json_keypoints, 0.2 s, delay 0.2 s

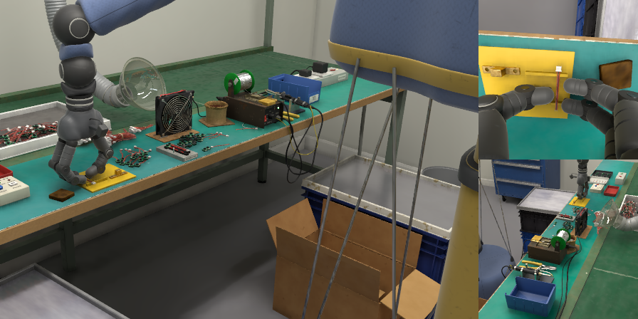R 737 281 13, 2 -1 -100, -5 100 -1, 11, tips 0 -17 158, 15 16 160, -15 16 160. Camera -361 928 574, 63 -68 -37, -72 -69 4
{"arm": {"points": [735.2, 282.1, 133.2, 738.1, 266.1, 13.3, 736.7, 296.8, 13.1], "thumb": [0.0, -17.4, 158.4], "index": [15.2, 16.0, 159.7], "middle": [-15.2, 15.6, 159.6]}}

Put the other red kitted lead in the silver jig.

{"arm": {"points": [735.5, 281.9, 133.1, 738.1, 270.5, 13.2, 737.2, 292.0, 13.1], "thumb": [0.0, -12.4, 158.4], "index": [15.2, 11.0, 159.7], "middle": [-15.2, 12.1, 159.6]}}
